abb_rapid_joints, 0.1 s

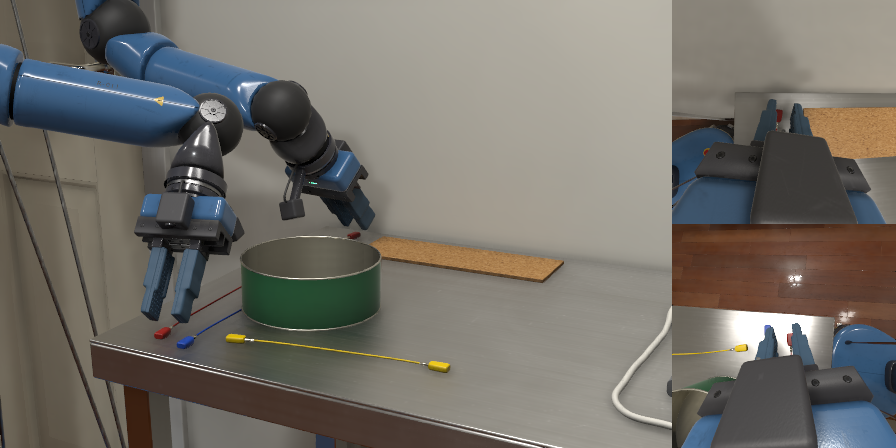R joints -36 14 63 -38 -94 114, 463 -108 33, 17 -63 -76, -97 -25 0, 23. L joints -8 3 78 -42 -82 95, 464 308 34, 11 65 -75, 99 -17 0, 23. Torso joints 786. Camera 1107 -862 389, -48 83 -27, 87 50 -2
T_ROB_R: MoveAbsJ [-35.8,14.0,63.5,-37.8,-93.7,114.1], vmax, fine, tool0;
T_ROB_R: g_MoveTo 23.5;
T_ROB_L: MoveAbsJ [-8.3,2.9,77.9,-41.6,-82.0,94.9], vmax, fine, tool0;
T_ROB_L: g_MoveTo 22.6;
Set_torso [786.1];

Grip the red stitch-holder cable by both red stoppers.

T_ROB_R: MoveAbsJ [-35.8,14.0,63.3,-37.7,-93.5,114.3], vmax, fine, tool0;
T_ROB_L: MoveAbsJ [-8.4,2.7,78.1,-41.6,-82.0,94.8], vmax, fine, tool0;
